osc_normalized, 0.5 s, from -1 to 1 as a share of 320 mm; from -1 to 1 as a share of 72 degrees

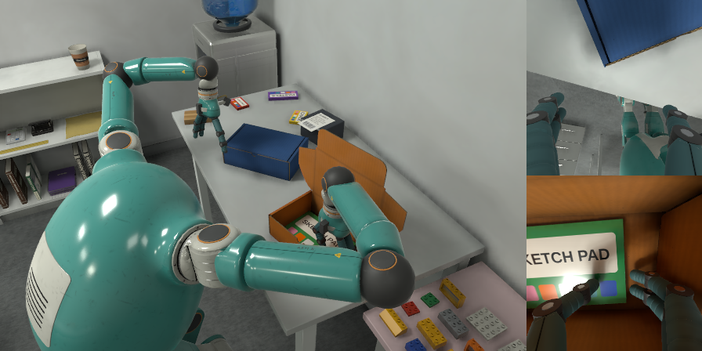R 411 -261 28, 0 1 -100, 1 -100 -1, 42, tips 0 -30 145, 12 30 146, -12 29 146. L 396 267 123, -14 -9 -99, 2 -100 9, 126, tips 0 77 145, 12 -76 145, -12 -76 146. Base. Camera -155 -737 855, 47 63 -62, 78 -63 -4

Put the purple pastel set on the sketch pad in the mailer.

[-0.018, 0.025, 0.245, 0.000, 0.000, 0.000, 0.34, 0.000, 0.000, 0.000, 0.000, 0.000, 0.000, 0.000, 0.000, 0.000, 0.000, 0.000, 0.000, 0.000, 0.000, 0.000, -1.00, 0.000, 0.000, 0.000, 0.000, 0.000, 0.000, 0.000, 0.000, 0.000, 0.000, 0.000, 0.000]
